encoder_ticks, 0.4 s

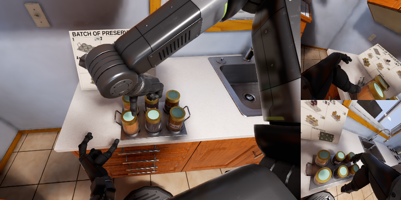R joints 125 18 -112 125 95 -97 151, 341 -105 218, 0 0 -100, 60 -80 0, 86, tips 15 -4 125, 24 97 126, 7 98 125, -10 41 66, -21 39 59. L joints 12 29 -81 132 -65 -96 159, 320 59 98, 84 -49 -21, -51 -86 0, 86, tips 15 4 124, 24 -98 126, 6 -97 125, -10 -40 66, -22 -39 59. Torso joints 388. Base. Head -20 50. Camera 63 -26 566, 61 -22 -76, -34 -94 0
3471,2256,778,3475,3133,942,3769,86,15,-4,125,24,97,126,7,98,125,-10,41,66,-21,39,59,2184,2377,1125,3547,1313,960,3857,86,15,4,124,24,-98,126,6,-97,125,-10,-40,66,-22,-39,59,388,0,0,2048,1820,2613

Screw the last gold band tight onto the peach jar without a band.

3469,2255,777,3473,3131,941,3768,86,15,-4,125,24,97,126,7,98,125,-10,41,66,-21,39,59,2186,2375,1126,3544,1315,961,3859,86,15,4,124,24,-98,126,6,-97,125,-10,-40,66,-21,-40,59,388,0,0,2048,1820,2613
